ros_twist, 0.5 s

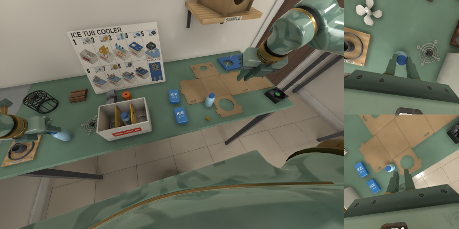R 409 -380 214, 31 -12 -94, -39 -92 -1, 15. L 464 399 80, 33 0 -94, 3 -100 1, 25. Base. Camera 148 -19 517, 50 -15 -85, -28 -96 0

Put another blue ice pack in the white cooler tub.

right_twist: {linear: {x: 0.000, y: 0.000, z: 0.000}, angular: {x: 0.00, y: 0.00, z: 0.00}}
right_gripper: {position: 0.015}
left_twist: {linear: {x: -0.001, y: -0.043, z: 0.110}, angular: {x: 0.00, y: 0.00, z: 0.01}}
left_gripper: {position: 0.019}
cmd_vel: {linear: {x: 0.000, y: 0.000}, angular: {z: 0.000}}
